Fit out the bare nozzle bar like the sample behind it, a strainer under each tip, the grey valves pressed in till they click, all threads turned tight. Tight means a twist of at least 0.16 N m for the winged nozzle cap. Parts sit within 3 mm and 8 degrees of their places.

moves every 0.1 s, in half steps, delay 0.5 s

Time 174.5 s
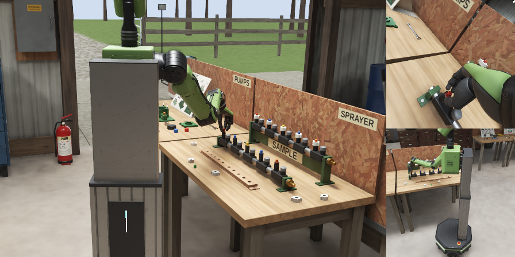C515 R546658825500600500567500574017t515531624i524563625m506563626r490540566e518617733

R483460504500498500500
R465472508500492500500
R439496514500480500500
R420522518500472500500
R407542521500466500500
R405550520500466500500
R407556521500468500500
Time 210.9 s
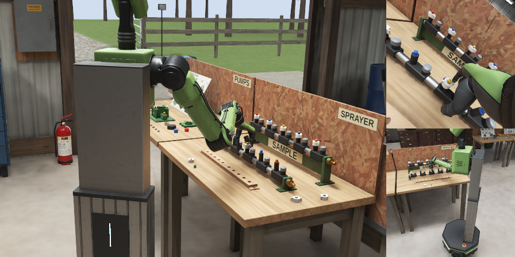C515 R566660758500600501585499552039t515512624i515590625m506543574r490540566e529626673

R502464499500508500500t500501500i502485498
R487450495500504500500t500504500i501500500
R470448497500498500500i500508501
R449466506500486498500t500505500i499512501
R427494511500474500500t500501500i500499500
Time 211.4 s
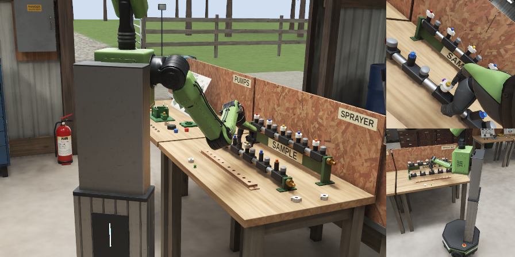C515 R569659760500600500587500550032t515512624i514576625m506543574r490540566e530624676

R415516510500466500500t500504500i500491499m500500499r500500499
R412522507500464500500t500501500i500499500m500501500r500500501
R412524507500464500500t500507500i500498500m500500499r500500499
R413528510500466502500t500501500i500502500m500500501r500500501
R413530510500466502500
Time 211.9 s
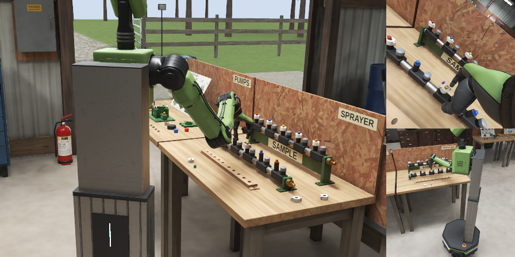C515 R559650760500600500582500557029t515517624i515578625m506543574r490540566e527626676

R413528512500464500500i500501500
R409530509500464500500
R407528510500466500500
R407532510500466500500
R407536510500466500500
